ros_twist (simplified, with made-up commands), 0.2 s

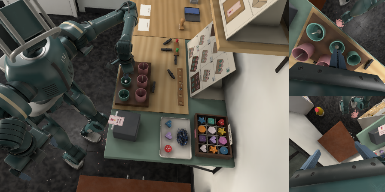R 356 -322 317, 0 0 -100, 0 100 0, 110. L 321 241 100, 0 0 -100, -76 65 0, 1. Base. Camera 719 -362 1031, -23 49 -84, 88 48 4

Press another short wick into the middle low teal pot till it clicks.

right_twist: {linear: {x: 0.000, y: 0.000, z: 0.000}, angular: {x: 0.00, y: 0.00, z: 0.00}}
right_gripper: {position: 0.110}
left_twist: {linear: {x: 0.000, y: 0.000, z: -0.061}, angular: {x: 0.00, y: 0.00, z: 0.00}}
left_gripper: {position: 0.000}
cmd_vel: {linear: {x: 0.000, y: 0.000}, angular: {z: 0.00}}
